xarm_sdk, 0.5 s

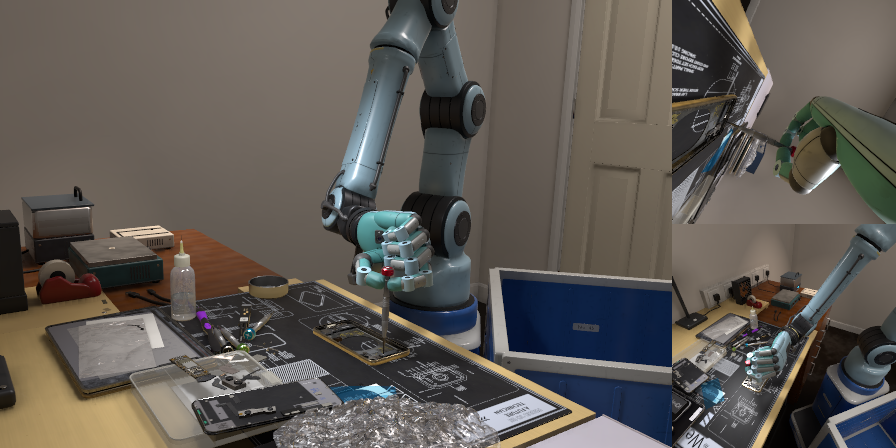R 283 515 110, 11 98 -14, -99 12 5, 0, tips 22 45 127, 23 64 130, 8 53 75, -12 51 67, -26 49 61. Camera 180 1314 361, 21 -96 -21, -98 -21 2
arm.set_servo_cartesian([282.9, 514.9, 110.1, 160.5, 81.3, -116.1])
arm.set_gripper_position(0)
arm.move_thumb(21.7, 45.3, 127.5)
arm.move_index(23.3, 64.2, 129.7)
arm.move_middle(7.8, 53.2, 74.7)
arm.move_ring(-11.7, 51.4, 66.6)
arm.move_little(-25.9, 49.4, 60.6)

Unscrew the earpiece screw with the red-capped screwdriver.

arm.set_servo_cartesian([279.9, 514.5, 109.3, 157.9, 81.3, -95.9])
arm.move_thumb(25.2, 59.1, 120.8)
arm.move_index(25.2, 50.1, 120.4)
arm.move_middle(7.8, 52.7, 75.1)
arm.move_ring(-11.8, 51.7, 66.2)
arm.move_little(-25.0, 48.5, 61.0)
